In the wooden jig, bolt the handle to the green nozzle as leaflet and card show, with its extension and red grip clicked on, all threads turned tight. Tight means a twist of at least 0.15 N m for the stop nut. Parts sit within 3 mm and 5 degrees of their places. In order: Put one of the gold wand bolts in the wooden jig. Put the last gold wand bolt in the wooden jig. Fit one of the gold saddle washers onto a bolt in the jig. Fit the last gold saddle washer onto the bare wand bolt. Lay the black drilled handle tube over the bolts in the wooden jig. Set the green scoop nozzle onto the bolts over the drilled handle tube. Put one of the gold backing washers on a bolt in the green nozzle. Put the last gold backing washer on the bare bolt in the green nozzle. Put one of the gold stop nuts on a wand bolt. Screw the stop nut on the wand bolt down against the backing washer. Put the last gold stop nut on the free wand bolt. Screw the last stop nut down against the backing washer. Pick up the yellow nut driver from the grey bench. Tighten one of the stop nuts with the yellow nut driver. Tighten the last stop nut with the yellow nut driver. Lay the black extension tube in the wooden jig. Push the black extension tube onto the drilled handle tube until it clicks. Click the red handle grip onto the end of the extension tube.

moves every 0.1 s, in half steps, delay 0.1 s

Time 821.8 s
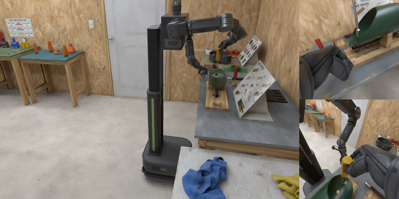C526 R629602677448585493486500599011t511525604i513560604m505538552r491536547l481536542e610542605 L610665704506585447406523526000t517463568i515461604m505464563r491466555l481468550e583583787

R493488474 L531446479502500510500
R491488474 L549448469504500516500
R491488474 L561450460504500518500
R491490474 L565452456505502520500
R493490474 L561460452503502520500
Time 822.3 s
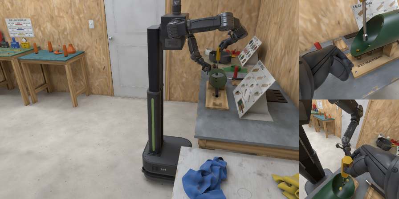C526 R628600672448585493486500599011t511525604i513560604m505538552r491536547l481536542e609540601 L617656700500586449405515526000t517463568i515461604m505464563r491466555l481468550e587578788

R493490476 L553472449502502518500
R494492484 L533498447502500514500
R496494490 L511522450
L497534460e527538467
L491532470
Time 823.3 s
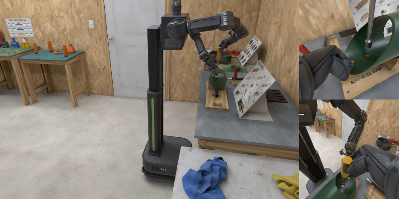C526 R627599668447585493486500599011t511525604i513560604m505538552r491536547l481536542e608539597 L626657686489586451404503527000t517463568i515461604m505464563r491466555l481468550e598585779

R496498498
L498500498
L498502498
L498504496
L498504496
L498504496
L498504496
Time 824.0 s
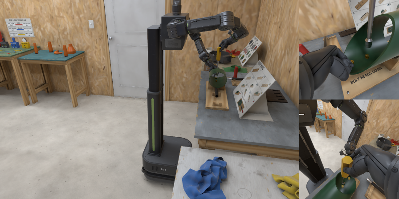C526 R627599668447585493486500599011t511525604i513560604m505538552r491536547l481536542e608539597 L626658685489586451404503527000t517463568i515461604m505464563r491466555l481468550e598585778

L500504496
L500504496502500502500
L502502498
L502502496
L502500496
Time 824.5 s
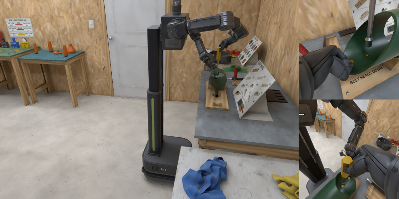C526 R627599668447585493486500599011t511525604i513560604m505538552r491536547l481536542e608539597 L627659685488587451404502527000t517463568i515461604m505464563r491466555l481468550e598586778

L502500496
L504500498
L504500498
L504500496
L504500496
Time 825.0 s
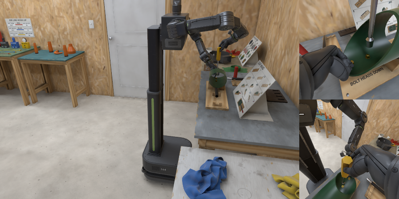C526 R627599668447585493486500599011t511525604i513560604m505538552r491536547l481536542e608539597 L628659684488587452404501527000t517463568i515462604m505464563r491466555l481468550e599586777

hold
hold
hold
hold
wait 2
Li499497501
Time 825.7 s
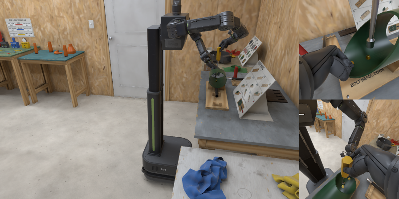C526 R627599668447585493486500599011t511525604i513560604m505538552r491536547l481536542e608539597 L629659684488587452404501527000t517463568i515463604m505464563r491466555l481468550e599586777

hold
Li499496501
Li499497501
L498498498
L496492500500498498500i499496501
L494484498
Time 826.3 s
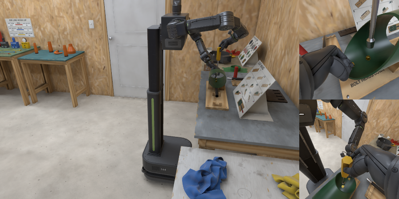C526 R627599668447585493486500599011t511525604i513560604m505538552r491536547l481536542e608539597 L629659684488587452404502527000t517463568i515461604m505464563r491466555l481468550e599586777

L496484492498498498500
L500488482i500498501
L501494474i500498501
L503498472i500499500
L503506474i500501500
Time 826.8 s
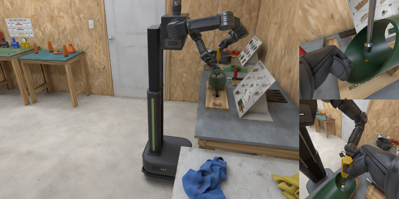C526 R627599668447585493486500599011t511525604i513560604m505538552r491536547l481536542e608539597 L629657681489586451403503526000t517463568i514459605m505464563r491466555l481468550e600587776

L501512478
L502518482
L500520486
L500516490
Rt508537479i509457476
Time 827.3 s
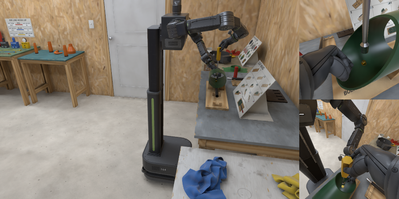C526 R627599668447585493486500599011t511525604i513560604m505538552r491536547l481536542e608539597 L630660677489586451403503526000t517463568i515460605m505464563r491466555l481468550e601590772

hold
hold
hold
hold
hold
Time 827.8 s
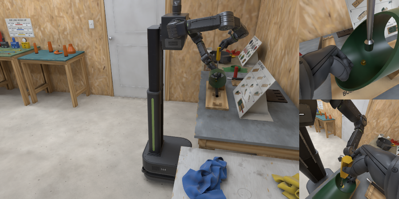C526 R627599668447585493486500599011t514525604i512560604m505538552r491536547l481536542e608539597 L630661677489586451403503526000t517463568i515460605m505464563r491466555l481468550e601591772

Rt503537479i509457476 L498500498
L498502498
L496504498
hold
L496504498
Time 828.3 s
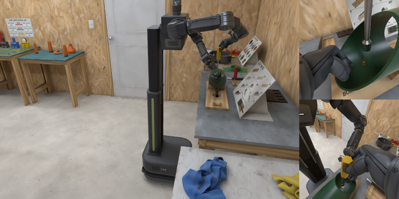C526 R627599668447585493486500599011t513525604i512560604m505538552r491536547l481536542e608539597 L630661677489586451403503526000t517463568i515460604m505464563r491466555l481468550e601592772

hold
hold
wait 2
Li499498500
hold
hold
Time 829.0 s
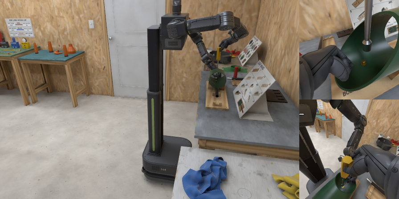C526 R627599668447585493486500599011t513525604i512560604m505538552r491536547l481536542e608539597 L630661677489586450403503526000t517463568i515461604m505464563r491466555l481468550e601592772

L496504500i499495502
hold
Li500499501
Rt503537479
hold
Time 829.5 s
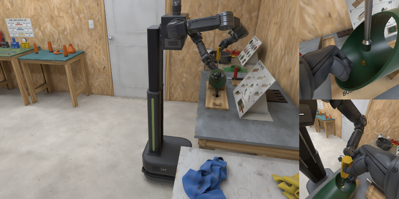C526 R627599668447585493486500599011t513525604i512560604m505538552r491536547l481536542e608539597 L630661677489586450403503526000t517463568i514460605m505464563r491466555l481468550e601592772

hold
Li499498500
hold
hold
Rt510536480i508456475 Li499497501
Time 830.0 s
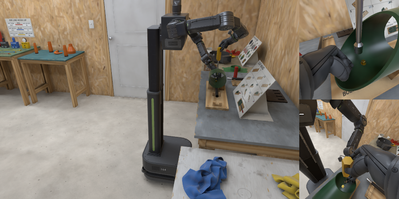C526 R627599668447585493486500599011t507526603i513560604m505538552r491536547l481536542e608539597 L630661677489586450403503526000t517463568i515461604m505464563r491466555l481468550e601592772

hold
hold
hold
Rt512536480 Li499497501
hold
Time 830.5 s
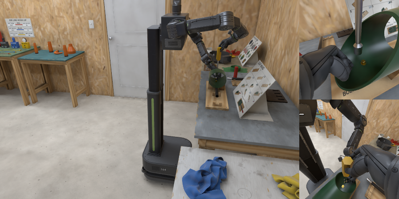C526 R627599668447585493486500599011t507526603i513560604m505538552r491536547l481536542e608539597 L630661677489586450403503526000t517463568i515460604m505464563r491466555l481468550e601592772

Rt511533484i507460480
Rt508529486i506463483
Rt505527488i505466486
Rt503526489i506468487
Rt502526489i506470488 Li499496501
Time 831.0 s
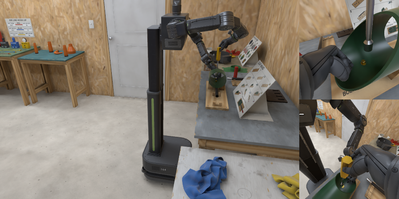C526 R627599668447585493486500599012t514524604i512559604m505538552r491536547l481536542e608539597 L630661677489586450403503526000t517463568i515460604m505464563r491466555l481468550e601592772

Rt502526490i505472489
Rt502526490i505473490
Rt502525490
Ri505474490 Li499495501
hold
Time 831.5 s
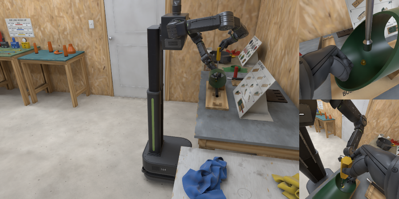C526 R627599668447585493486500599013t513522604i512558605m505538552r491536547l481536542e608539597 L630661677489586450403503526000t517463568i515461604m505464563r491466555l481468550e601592772

Rt501526490
Li498494502
hold
hold
Rt503525491 L498506498
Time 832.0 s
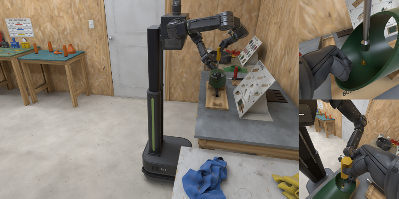C526 R627599668447585493486500599013t511522604i512558605m505538552r491536547l481536542e608539597 L630661677489586450403503526000t517463568i514460605m505464563r491466555l481468550e601592772

hold
L498504498
hold
R498502498
R498504498
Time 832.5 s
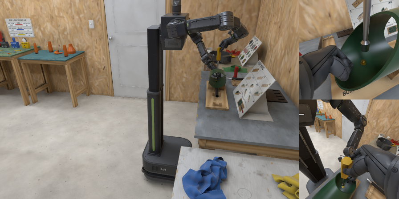C526 R627599668447585493486500599013t511522604i512558605m505538552r491536547l481536542e608539597 L630661677489586450403503526000t517463568i514460605m505464563r491466555l481468550e601592772

R498508498
R498508498
R498510500
R498508500
R498510500
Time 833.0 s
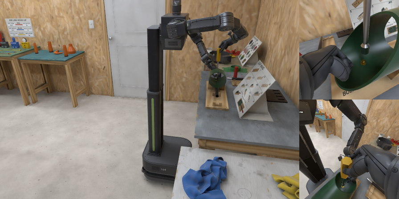C526 R627601668447585493486500599013t511522604i513558605m505538552r491536547l481536542e608540597 L630661677489586451403503526000t517463568i514460605m505464563r491466555l481468550e601592772

R500508498
R500510498
R498510498
R498510500
R498508500
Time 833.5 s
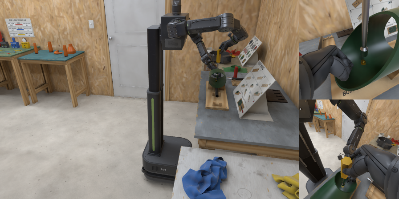C526 R627603668447585493486500599013t511522604i513558605m505538552r491536547l481536542e608541598 L630661677489586451403503526000t517463568i514460605m505464563r491466555l481468550e601592772

R498508498
R498508498
R498506498 Li498494502
hold
hold
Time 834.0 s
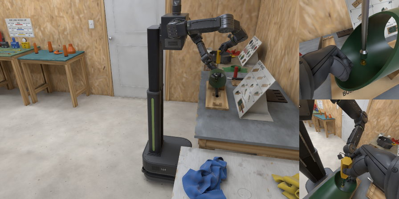C526 R627605668447585493486500599013t511522604i513558605m505538552r491536547l481536542e608542598 L630661677489586450403503526000t517463568i514460605m505464563r491466555l481468550e601592772

Li499495501
hold
Li499494502
R496500498
R496502498 Li499495502
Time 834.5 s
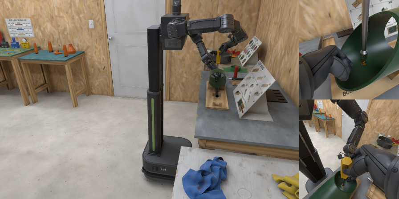C526 R627605668447585493486500599013t511522604i513558605m505538552r491536547l481536542e608543598 L630661677489586450403503526000t517463568i514460604m505464563r491466555l481468550e601592772

R498506498 Li499496501
R498506498
R498508498
R498508498 Li498493502
R496508500 Li498492502
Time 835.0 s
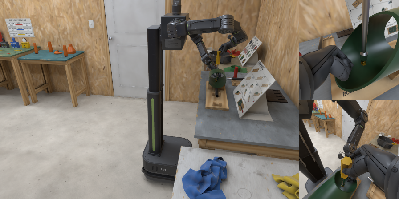C526 R627606668447585493486500599013t511522604i513558605m505538552r491536547l481536542e609543598 L630661677489586450403503526000t517463568i514460604m505464563r491466555l481468550e601592772

R496506500
R498506498 Li498493502
Li498491502
Li499497501
Li499494501
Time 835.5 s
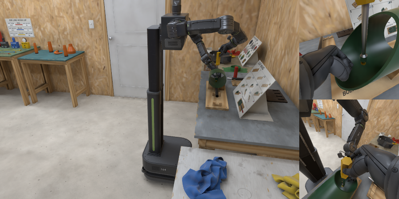C526 R627608668447585493486500599013t511522604i513558605m505538552r491536547l481536542e609544599 L630661677489586450403503526000t517463568i514459605m505464563r491466555l481468550e601592772

Li499498501
Li499498500
Li500499500
Li499500500
R498502498 Li500501500
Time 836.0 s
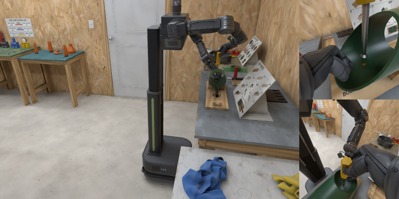C526 R627608668447585493486500599013t511522604i513558605m505538552r491536547l481536542e609544599 L630661677489586451403503526000t517463568i515459604m505464563r491466555l481468550e601592772

Li500502500
R500504498 Li500503499
R500504498 Li500501500
R498504498 Li500502499
R498504498 Li500503499
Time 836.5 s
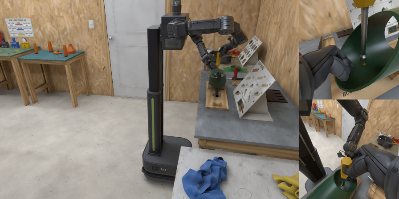C526 R628609668447585493486500599013t511522604i513558605m505538552r491536547l481536542e609545599 L630661677489586451403503526000t517463568i515462604m505464563r491466555l481468550e601592772

R496504498 Li501504498
R498506498 L496504500
R496506498
R496506498
R496504498 L496502498
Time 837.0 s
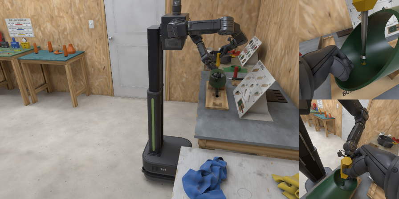C526 R628611668447585493486500599013t511522604i513558605m505538552r491536547l481536542e609546599 L630662677489586451403503526000t517463568i516466601m505464563r491466555l481468550e601592771

R498504498 L496504498i500501500
R498504498
R498498498t502526490i504475490
hold
hold
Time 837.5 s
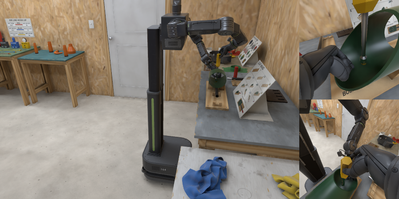C526 R628611668447585493486500599013t511522604i515558605m505538552r491536547l481536542e609546599 L630662677489586451403503526000t517463568i516467601m505464563r491466555l481468550e601592771

Li499499500
hold
Rt505524491 Li499498501
Li499498501
Rt506525491
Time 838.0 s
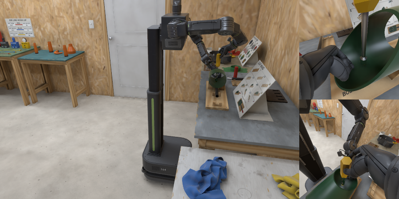C526 R628611668448585493486500599013t510523604i518558605m505538552r491536547l481536542e609546599 L630662677489586451403503526000t517463568i516467601m505464563r491466555l481468550e601592771

R498498496
Li499497501
R500498494
R500498494t506525491
R500498494
